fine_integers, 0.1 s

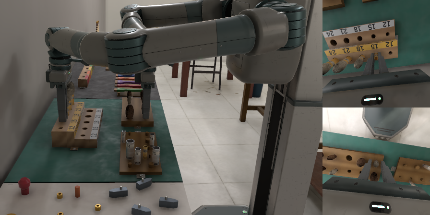R 420 -62 45, 0 0 -100, -1 100 0, 35. L 702 58 71, 0 0 -100, 0 100 0, 14. Base. Camera 489 1169 522, -10 -93 -34, -100 8 5
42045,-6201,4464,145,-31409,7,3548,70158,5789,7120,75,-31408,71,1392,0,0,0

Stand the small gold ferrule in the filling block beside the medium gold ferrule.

42061,-6202,4480,144,-31413,19,48,70156,5810,7100,77,-31405,81,2692,-4,8,-3
